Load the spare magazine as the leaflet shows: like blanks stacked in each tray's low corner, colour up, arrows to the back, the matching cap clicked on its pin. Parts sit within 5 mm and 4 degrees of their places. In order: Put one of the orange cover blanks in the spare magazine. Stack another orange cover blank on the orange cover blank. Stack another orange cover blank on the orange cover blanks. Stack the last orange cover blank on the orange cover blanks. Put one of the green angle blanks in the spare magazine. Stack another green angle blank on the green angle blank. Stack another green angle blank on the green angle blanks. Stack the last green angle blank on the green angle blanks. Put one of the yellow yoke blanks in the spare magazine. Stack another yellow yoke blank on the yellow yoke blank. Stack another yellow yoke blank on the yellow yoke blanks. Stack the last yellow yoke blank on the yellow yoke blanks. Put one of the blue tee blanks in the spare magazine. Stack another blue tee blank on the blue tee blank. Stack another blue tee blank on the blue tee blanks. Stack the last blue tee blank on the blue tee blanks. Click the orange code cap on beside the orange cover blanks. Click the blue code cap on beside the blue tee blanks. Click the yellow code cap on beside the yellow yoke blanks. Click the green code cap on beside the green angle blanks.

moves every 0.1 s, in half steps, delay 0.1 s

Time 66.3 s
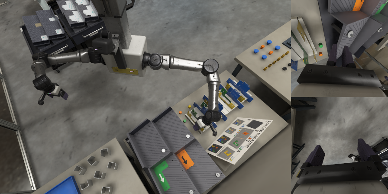C563 R331735375500600500402500520094e291718440 L568796336455588482421452462017e588732422

L582500589511498489500
L582500591513498489500
L580500591513496489500e502474564
L580500589511496489500e499478562
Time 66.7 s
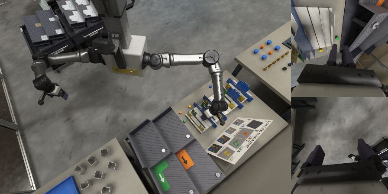C563 R331735375500600500402500520094e291718440 L584796354462592489419462456017e589726435

L582500589511498489500e499482552
L582500589511498489500
L580500589511496489500
L580500589511496489500
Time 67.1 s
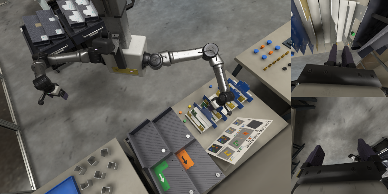C563 R331735375500600500402500520094e291718440 L601796373470595495417471452017e588722446

L580500589511498489500
L582500589511498489500
L582498591511496489500
L580498591511496487500
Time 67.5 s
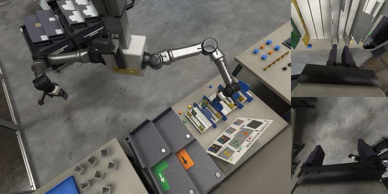C563 R331735375500600500402500520094e291718440 L617796391477597502416481448017e587718453

L580500589511496487500
L580504589511498489500
L578510586511498489500
L569536576511498491500
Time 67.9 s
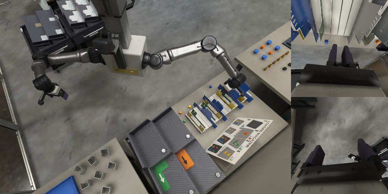C563 R331735375500600500402500520094e291718440 L634797410485598509416492446017e586717456

L553560560509498491500
L531570533
L513560515
L504536502
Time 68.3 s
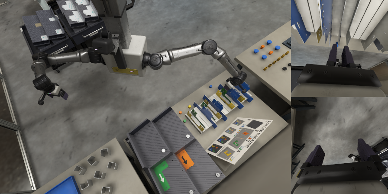C563 R331735375500600500402500520094e291718440 L641809418488598513417497445017e587724452

hold
hold
hold
L498518498
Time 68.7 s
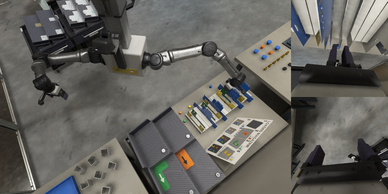C563 R331735375500600500402500520094e291718440 L642810418488598513417497445017e588725452

L496534498500498500500
L496542498
L496536500500498500483
L498524500
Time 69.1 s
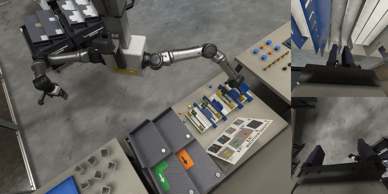C563 R331735375500600500402500520094e291718440 L641818418488598513417497444017e588728449

L500510500
hold
hold
hold
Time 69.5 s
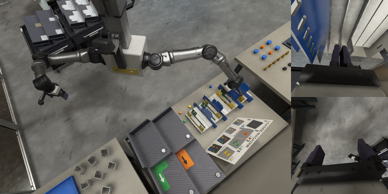C563 R331735375500600500402500520094e291718440 L641819418488598513417497444002e588729449

hold
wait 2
L500476500
L500450500
L502426502
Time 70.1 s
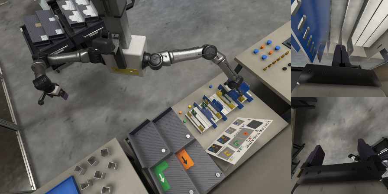C563 R331735375500600500402500520094e291718440 L641816418488598513417497444001e588726451

L502414500500500500500
L502398500
L498388498
L491384491
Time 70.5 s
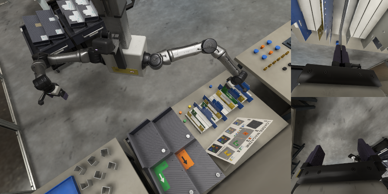C563 R331735375500600500402500520094e291718440 L641797418488598513417498444001e586717457

L482392477496500502500
L460414455493502507500
L438440433491502511500
L425472418491502511500
